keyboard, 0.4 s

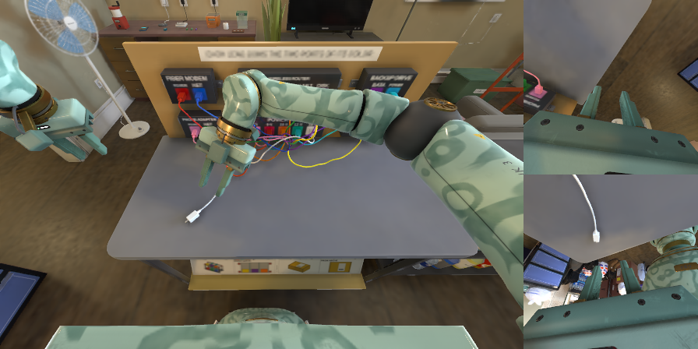R -113 340 239, -41 81 -41, 88 23 -42, 34. L -399 295 307, -7 98 20, -94 0 -35, 34. Base. Head 0 51. Camera 478, 0 78 63, 100 0 0

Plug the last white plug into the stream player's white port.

R> a61 f57 s3 k13 e13 l6
